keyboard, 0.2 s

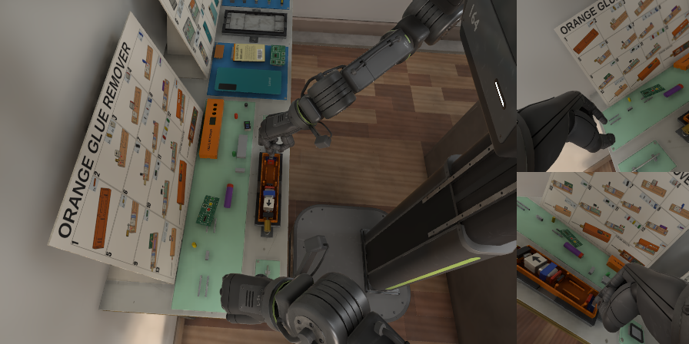R 46 651 377, -1 99 -13, -99 0 10, 0, tips 18 37 68, 15 40 104, 5 36 62, -9 34 56, -19 33 50. L -9 559 78, 1 98 21, 100 1 -6, 9, tips 12 -24 105, 13 -55 105, 6 -36 62, -8 -34 55, -18 -32 50. Base. Camera 687, 2 89 45, 100 -2 0

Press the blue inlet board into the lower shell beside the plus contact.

R> f4
